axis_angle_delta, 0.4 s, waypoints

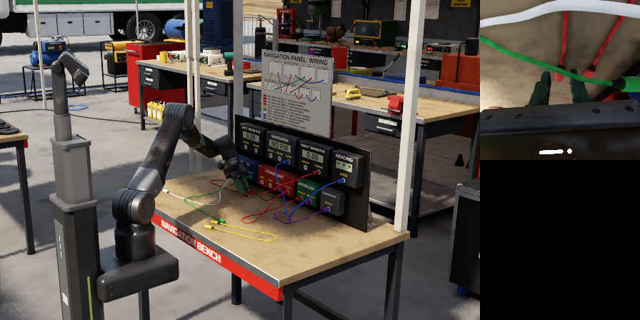R 681 173 25, 11 -49 -86, 97 23 0, 28. Base. Camera -794 -1802 878, 57 77 -28, 81 -59 0

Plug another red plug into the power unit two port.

position: 0.1 -0.5 -1.0; rotation: 0.19 0.19 -0.96 0.2; gripper: 0.0
base: 0.0 0.0 0.0
